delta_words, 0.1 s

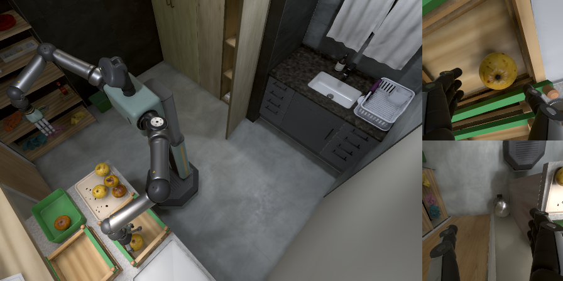R -1069 1215 864, 0 100 0, 71 0 -70, 126, tips 0 -75 145, 23 74 147, 0 74 147, -23 74 147. L -449 1389 209, -1 100 1, 34 2 -94, 112, tips 0 65 145, 23 -62 147, 0 -65 147, -23 -62 147. Base. Camera 2427, 0 85 53, 100 0 0

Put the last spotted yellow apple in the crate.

R right 0 tipaway 0 L left 30 up 20 away 32 tipaway 1 ccw 1 open 5t500504500i500496500m500499500r500497500 B500500500
